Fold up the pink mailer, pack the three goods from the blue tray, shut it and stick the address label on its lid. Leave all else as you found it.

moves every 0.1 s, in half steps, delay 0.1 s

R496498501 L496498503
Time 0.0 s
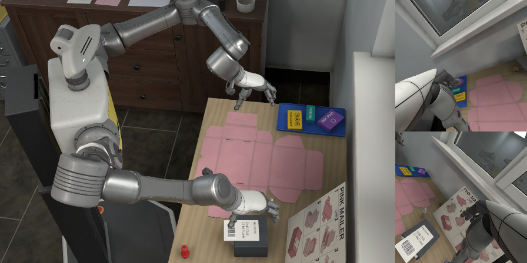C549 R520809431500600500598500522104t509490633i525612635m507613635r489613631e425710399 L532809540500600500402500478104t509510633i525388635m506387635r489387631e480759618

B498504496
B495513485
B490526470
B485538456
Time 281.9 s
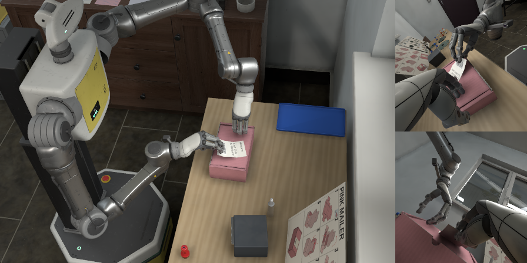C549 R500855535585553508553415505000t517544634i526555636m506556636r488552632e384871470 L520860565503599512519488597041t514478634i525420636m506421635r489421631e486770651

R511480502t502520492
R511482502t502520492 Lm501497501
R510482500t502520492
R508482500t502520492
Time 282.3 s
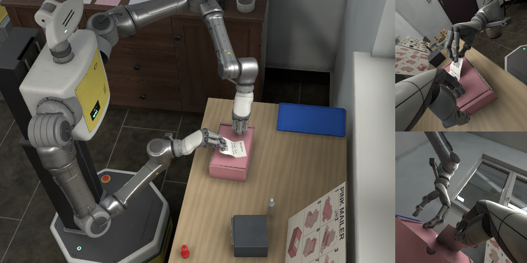C549 R503852535584553508553415505000t517544634i526555636m506555636r488552632e387871471 L520860565503599512519488597041t514478634i525420635m507421635r489421631e486770651

R506478501t502520492 Li500502500
R504476501t501520492
R504474499t501520492 Li500502500m500497501
R506478499t501520492i496487494
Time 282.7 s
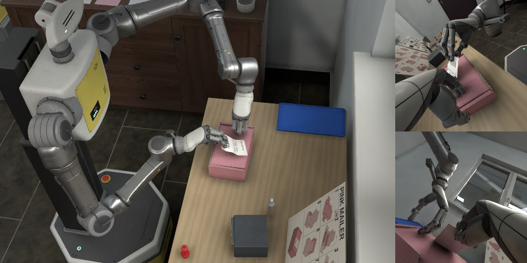C549 R504848536584553508553415505000t517544634i526555636m506556636r488552632e390870472 L520860565503599512519488597041t514478634i525420635m507421635r489421631e486770651

R508474500t501520492e524494499
R510468500t501520492e528494498
R510466500t501520492e529494500
R511468502t501520492e527494502 Li500503500
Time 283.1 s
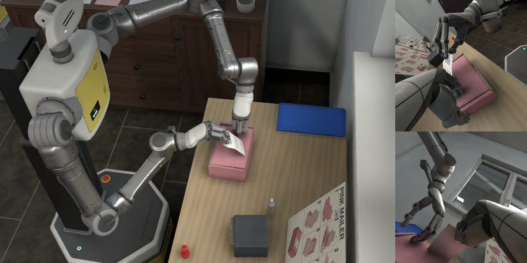C549 R506843536584553508553415505000t517544634i525555635m506556636r488552632e393870472 L520860564503599512519488597041t514478634i525421635m507421635r489421631e486770651

R506478501t501520492
Rt501520492 Lm499497501
Rt501520492m500492496
R498500500t501520492
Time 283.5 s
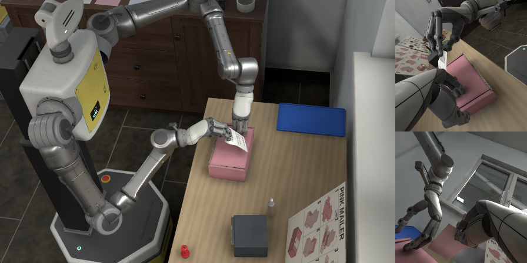C549 R507839536584553508553415505000t517544634i525555635m506556636r488552632e397869472 L520860564503599512519488597041t514478634i525421635m506421635r489421631e486770651

R498500502500504500500t501520492 L497508505
R501498506500514500500t501520492 L497494503i499502499
R504496509500524500500t501520492e519504547 L498478500
R505494513500532500500t501519492e533498548 L502454491i500499500
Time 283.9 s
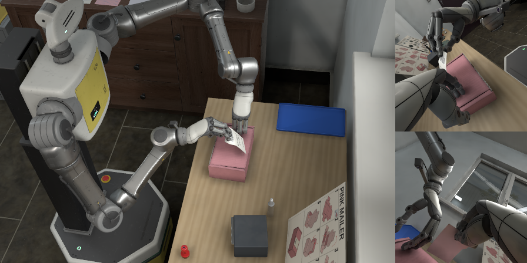C549 R508839537585553500553415500000t517544634i525555635m507556636r488552632e398870478 L520858565503599513519487597041t514478634i524423635m506418636r489421631e486769651

R505494513500534500500t501519492e532498559 L504436483m501502499
R505494513500532498500t501519492 L510426471i501498501
R505494511500530500500t501520492 L513428464m500502499
R502496508500520500500t501520492i497488495 L508452474m500501500
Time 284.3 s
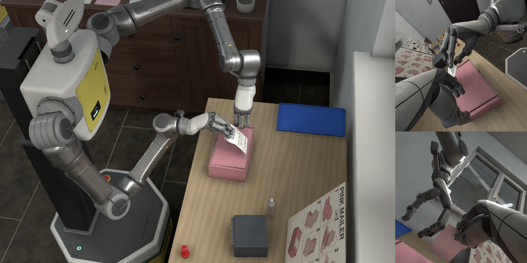C549 R509838538583553481551415488000t517544634i525554635m507556636r488552632e403870491 L523845560503599513519486597041t514478634i525421636m507420635r489421631e486763648

Rt501520492 L502480489
Rt500519492
Rt500519492
Rt500519492
Rt500519493
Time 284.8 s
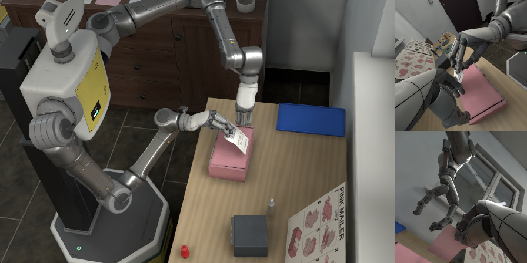C549 R509838539582553478551415486000t517544634i526554636m507556636r488552632e403870493 L523842559503599513519486597041t514478634i525421636m507420635r489421631e487762647

R497498497t500519493 L498500498
Rt500519493 L497500497
Rt500520492
Rt500520492
Rt500520492
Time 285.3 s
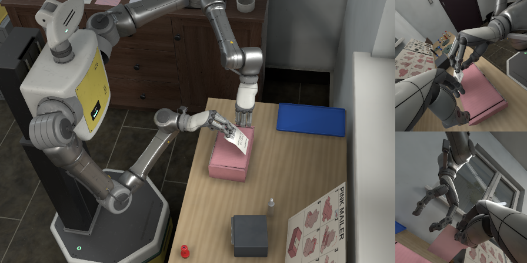C549 R509838539582553478551415486000t517544634i526554636m507556636r488552632e403870493 L523843559503599513519486597041t514478634i525421636m507420635r489421631e487762647

Rt500519492
R499504496t500519492
R503512493t500519492
R505520493t500519492
R503522495t500519492
R496522499t500519492
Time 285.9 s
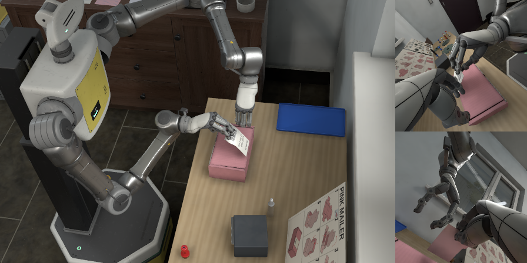C549 R510841538582553478551415486000t517544634i526554636m507556636r488552632e402870492 L523843559503599513519486597041t514478634i525421636m507420635r489421631e487762647

R484522503t500519492
R479522505t500519492
R476520503t500519492
R476520503t500519493 L495504485
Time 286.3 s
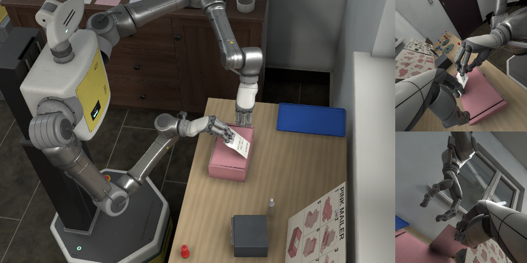C549 R508846539582553478551415486000t517544634i526554635m507556636r488552632e398871491 L523843559503599513519486597041t514478634i525421636m507420635r489421631e487762647

R478522503t500519493 L489514459e515508466
R480524502t500519492 L488516454e516508462
R482524502t500519492 L492506471e509506477
R482526502t500519492m499492495 L494500493500500500500e503502493
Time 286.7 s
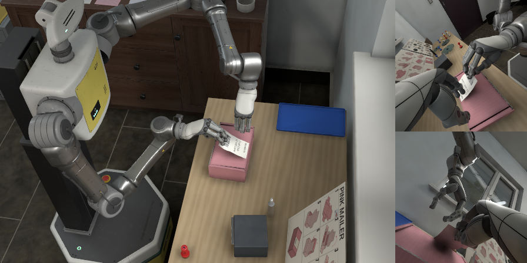C549 R503851539582553478551415486000t517544634i526554635m507556636r488552632e394872490 L522845552503599514520486597041t514478634i525421636m507420635r489421631e489763642

R484526503t500519492
R490522502t500519493 L498498500
Rt500519493
Rt500519493
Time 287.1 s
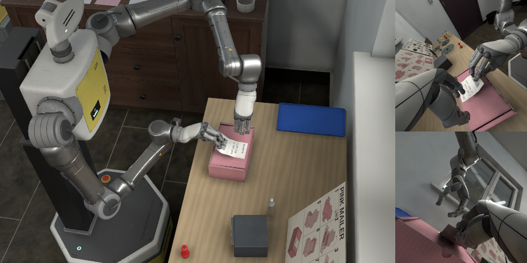C549 R501856540582553478551415486000t517543634i526554635m507555635r488552632e392872489 L521845552503599514519486597041t514478634i525421636m507420635r489421631e489763642

R498498498t500519492
Rt500519492
Rt500519492 L494508481
Rt500519492 L487528450
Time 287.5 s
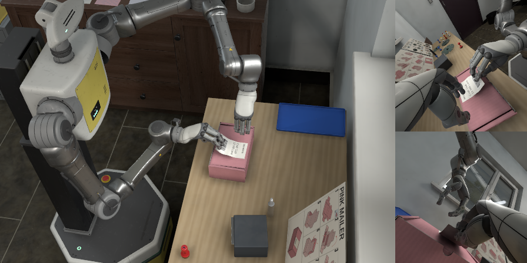C549 R501856540582553478551415486000t517543634i526554635m507555635r488552632e392872489 L522845552503599514519486597041t514478634i525421636m507420635r489421631e489763641

Rt500519492 L483546440
Rt500519492 L487554460
Rt500519492i496488494 L495550485e507526478
Rt500519492 L497542497e505520485
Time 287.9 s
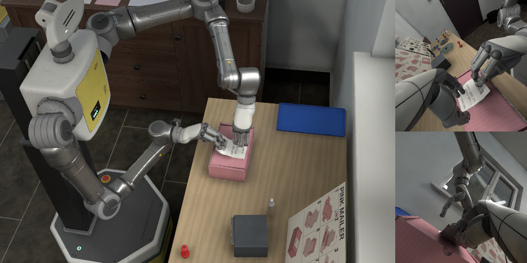C549 R501856540582553478551415486000t517543634i525554635m507555635r488552632e392872489 L519855542502599514520486597041t514478634i525421636m507420635r489421631e492769633

Rt500519493 L496532499e501522496
Rt500519493 L496526499e502526498
Rt500519493e507496496 L497524503e501518496
Rt500519492i499488495
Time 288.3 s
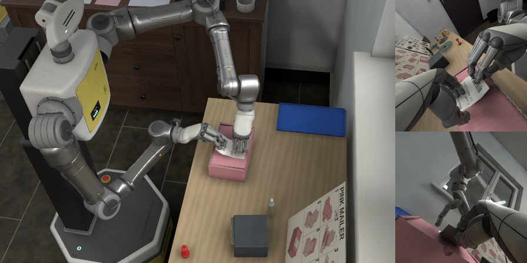C549 R501856540582553478551415486000t517543634i523554635m506555635r488552632e392872489 L519860542503599513519487597039t514478634i525423635m507421635r489421631e492771632

Rt500519492 Li500496501
Rt499519492 Li500494501
Rt499519493 Li500493502
Rt499519493 L499518506i500492502m500497502
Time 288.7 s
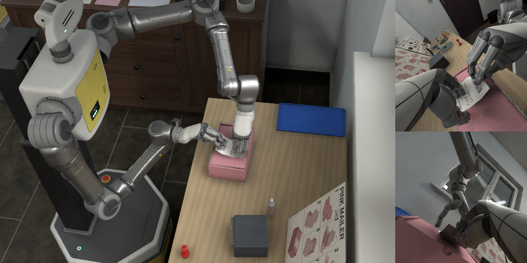C549 R501856540582553478551415486000t517543634i526554635m506555635r488552632e393872489 L519860541503599512519488597038t514478634i524425634m507423634r489421631e492772632

Rt499519493 Li501491502
Rt499519493m499493497 Li501491502m499496502
Rt499519492 Li502491502
Rt499519492 Li502490502m499496502
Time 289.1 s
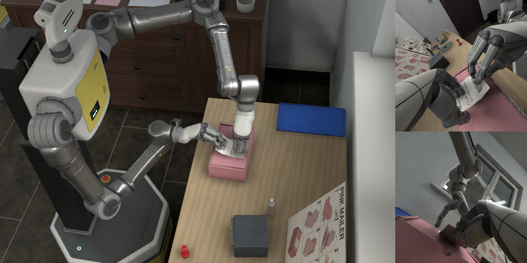C549 R501856540582553478551415486000t517543634i526554635m506555635r488552632e393872489 L519860542503599511519488597038t514478634i524424634m507422634r489421631e492772632

Rt499519493i496487495m500492496 Lm499495503
Rt499510497i498494498m500496498 Li502489502
Rt500501500i500501500m500501500
Rt500500499r500501500 Li503489502m500495503
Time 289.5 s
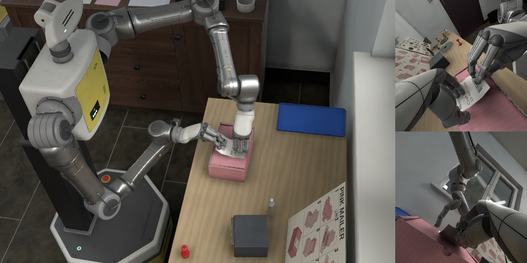C549 R501856540582553478551415486000t517543634i526554636m506555635r488552632e393872489 L519860542503599511519488597039t514478634i524423635m506422635r489421631e492772633

Rt500499500i500501500m500501500 Li503488502
Ri500501500m500501500r500502500
Rt500499500m500502500r500502500
Rt499495500i500505500m500505500r500506500 Li503487502m499495503
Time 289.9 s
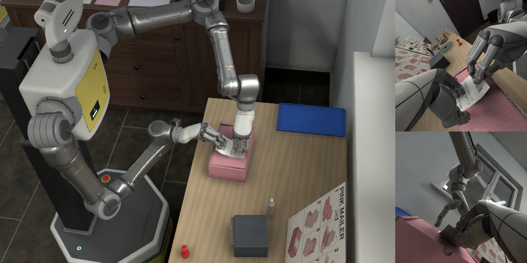C549 R501856540582553478551415486000t517541634i526556636m506557636r488553631e393872489 L520860542503599511519488597039t514478634i524423635m507421635r489421631e492772633

Rt499491500i500511501m500509500r500512500
Rt498487499i500513500m500511500r500516501
Rt498488499i499509500r500511500 Li503486501m499495502
Rt499491499
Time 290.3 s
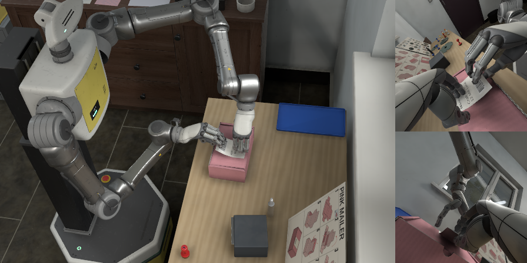C549 R501856540582553478551415486020t515531634i526567636m506567635r488567632e393872489 L520860542503599511519488597040t514478634i525423636m506421636r489421631e492772633

hold
Lm499494502
Rt500499500 Li503486500
Rt500500501m501500500
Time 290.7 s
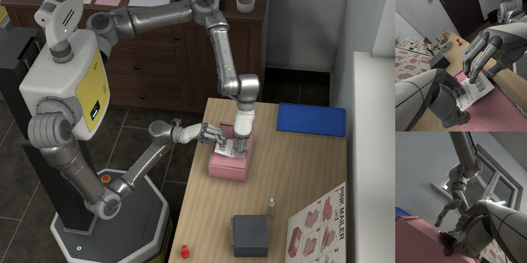C549 R501856540582552478551415486028t515525633i525570636m506569636r488570631e393872489 L520860542503599511519488597040t514478634i525422636m506421635r489421631e492772633

Rt500501501 Li503486500
Rt500503501 Li502487501
hold
R494500499t501503500 Lm500494503
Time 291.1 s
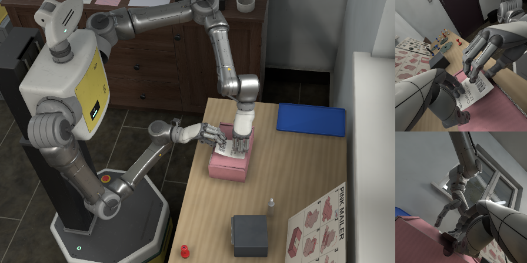C549 R501856540582553478551415486026t515527635i525570636m507569636r488570631e393872489 L520860542503599511519488597041t514478634i526420635m506421635r489421631e492772633

R488498501t501503500
R484498502t501503499 Li501489502m501494503
R479496505
R475494506
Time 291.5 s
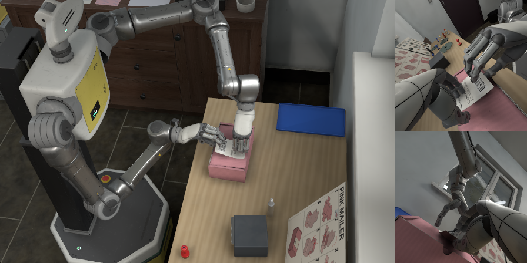C549 R500856540582553478551415486023t515530635i525570636m507569636r488570631e392872489 L520860542503599511520489597041t514478634i526419635m507421635r489421631e492772633

R473494506
R473494508 Li499492501
R473494508 Li499493501
R474492510 Li498495501m499495502
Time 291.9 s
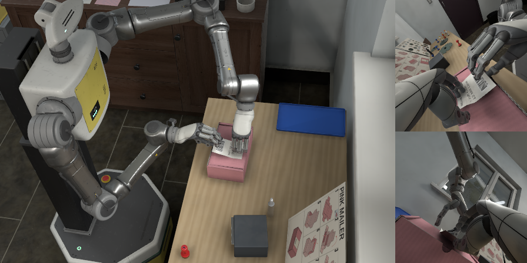C549 R496856541582552477550415486023t515530634i525570636m507569636r488570631e389873489 L519859542503599511520489597044t514478634i527416636m507420636r489421631e492772633

R471492508 Li498496501
R479496505 Li497498500
Li498500500m500496501
Rt500501501 Li498501500m500497501
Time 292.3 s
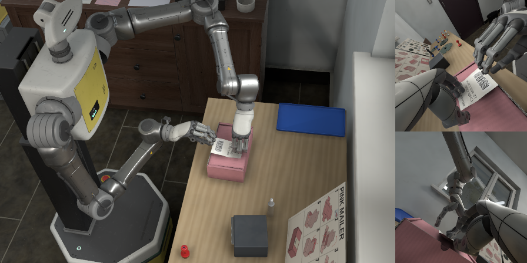C549 R492855542582552478551415486022t515531634i525570636m507569636r488570631e386873490 L519859542503599511520489597044t514478634i526415636m506419636r489421631e492772633

Li498502500
Li498503500
Li498504500
Li498504500
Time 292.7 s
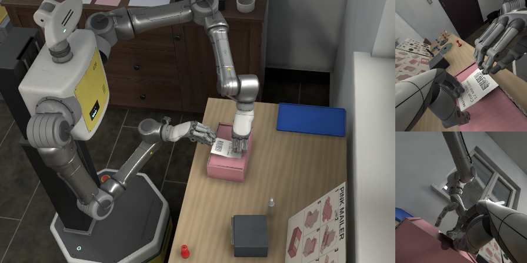C549 R492855542582553478551415486021t515532635i525570636m507569636r488570631e387873490 L519860541503599511520489597043t514478634i525416636m506421636r489421631e492772633

R502502500 Li498505500m501496501
Li498506500
R502500500 Li498507500
Li498507500
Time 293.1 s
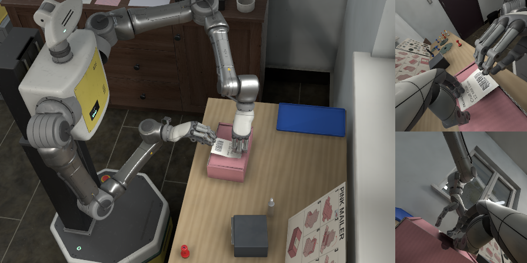C549 R492855542582553478551415486021t515532635i525570636m507569636r488570631e387873490 L519860541503599511520489597043t514478634i525417636m507421635r489421631e492772633

Li498508500
hold
R502506498500498500500 Li498509500
R503512493500494500500 Lm500496501
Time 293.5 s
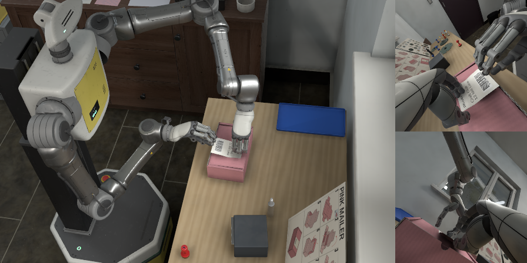C549 R492855542582553478551415486021t515532635i525570636m507569636r488570631e387873490 L519860541502599510520489597042t514478634i525418636m507421635r489421631e492772632

R505512493 Li499509499
R509506494500496500500 Li499510499
R512502497
R512500497 Li499507499
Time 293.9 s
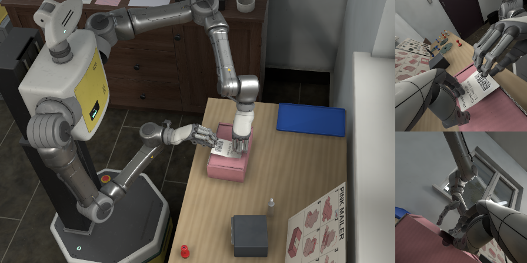C549 R494857541583553481551415488021t515532635i525570636m507569636r488570631e387873486 L519860541503599511520489597040t514478634i524425635m507419635r489421631e492772632

R512498497 Li499503499m499498502
R512496497 Li500501499
R512494497 Li500498500m499499503
R510494498 Li501495501
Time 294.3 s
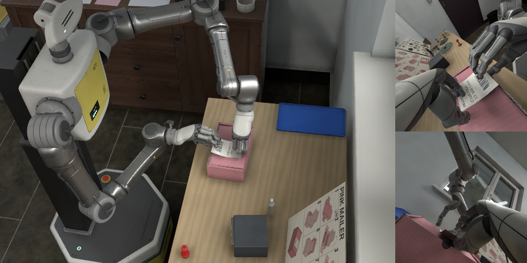C549 R496856540583553481551415488021t515532635i525570636m507569636r488570631e389873486 L519860541503599511520489597039t514478634i524427634m507419634r489421631e492772632

Li501494501m499500503
Li501494501m499500504
Li501493501m498501504
R502500500 Li501493501
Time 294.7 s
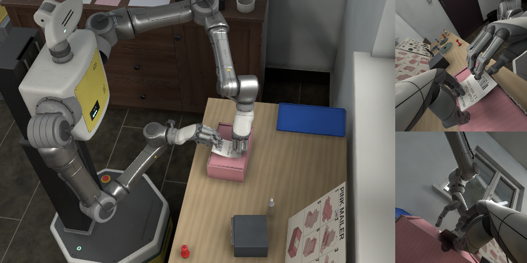C549 R497856540583553481551415488021t515532635i525570636m507569636r488570631e389873487 L519860541504599511520489597040t514478634i524423635m507419635r489421631e492772632

Rt501503500i500497500m500498500r500498500
Rt501506500i500494500m500495500r500495500 Lm499501503
Rt501506500i500494500m500494500r500495500 Li501496501
Rt501506500i500493500m500494500r500495500 Li501496501
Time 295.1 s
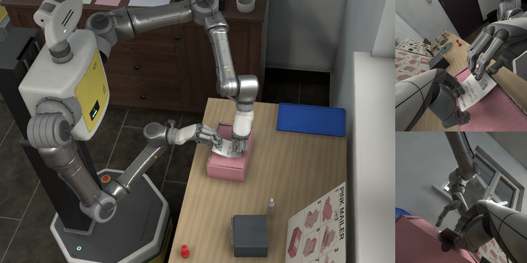C549 R497856540583553481551415488012t516537635i525565636m507565636r488565631e390873487 L519860541504599511520489597040t514478634i525421635m506421635r489421631e492772632

Rt501505500i500493500m500494500r500495500
Rt501505500i500493500m500494500r500495500
Rt501505500i500494500m500494500r500495500 Li500496500
Ri499497499m500498499r500494500 Lm500498502
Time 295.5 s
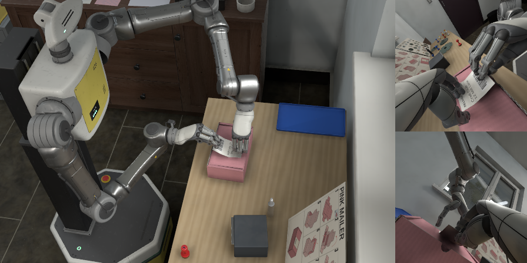C549 R497856540583553481551415488000t517542635i525558636m507559636r488560632e390873487 L519860541503599511520489597040t514478634i525421635m506422635r489421631e492772633

Rt501507498i499494498m499498499r500492500
Rt502515494i498491496m499496497 Li500496501
Rt502522490i497486494m499494496 Lm500497503
Rt502521491m500494497
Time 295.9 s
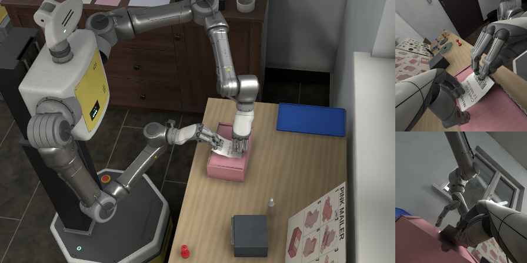C549 R497856540583553481551415488000t517544634i526556636m506557635r488552632e390873487 L519860541503599511520489597040t514478634i525421635m506422635r489421631e492772633

Rt502521491 L500518508
Rt502520492m500494498 L497504507
Rt502520492 L494488512
Rt501519492 L493482532i499500500m500498502
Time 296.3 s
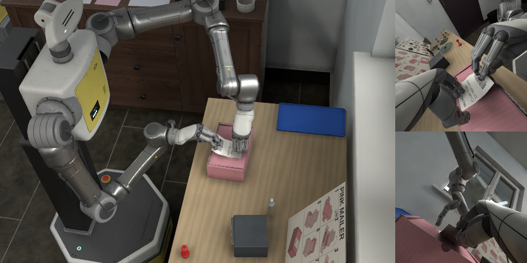C549 R497856540583553481551415488000t518545634i526556636m507557635r488552632e390873487 L519859542503599512520487597043t514478634i525417636m506419637r489421631e492771633

Rt501519492 L496480556i500503499
Rt501519492 L501484578m500502498
Rt501519492 L502494584e478490558
Rt501519492e507498496 L504506571i500501500m500502498
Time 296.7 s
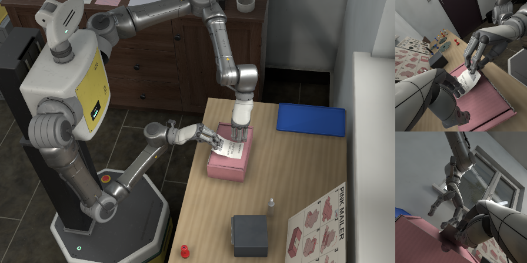C549 R497856540583553481551415488000t518545634i526556636m507557635r488552632e390873487 L519856557503599513519486597041t514478634i525420635m506420636r489421631e488768645

Rt501519492 L503516551
Rt501519492i496487494 L500522527
Rt501519492 L498524509
R502492498t501519492 L498512500
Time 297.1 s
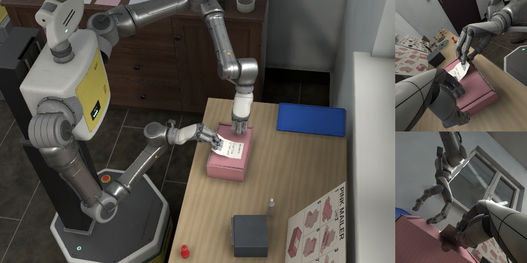C549 R497856540583553481551415488000t518545634i524556635m507557635r488552632e390873486 L520860563503599513520487597040t514478634i525421635m506422635r489421631e486769649

R505486497t501519492 L498508500
R510484498t501519492 Lm501498500
R510484498t501519492
R509482496t500519492 Li500499501m501497501
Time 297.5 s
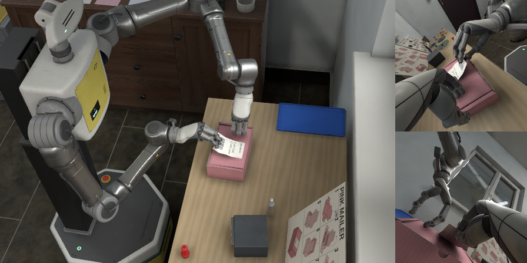C549 R499853540583553481551415488000t518545634i523556635m507557635r488552632e392872487 L520860563503599513520487597040t514478634i525422635m507422635r489421631e486770649

R509480496t500519492
R509480496t500519493 Lm500497501
R507480496t500519493 Li500498501m500497501
R505480497t500519493m499494497
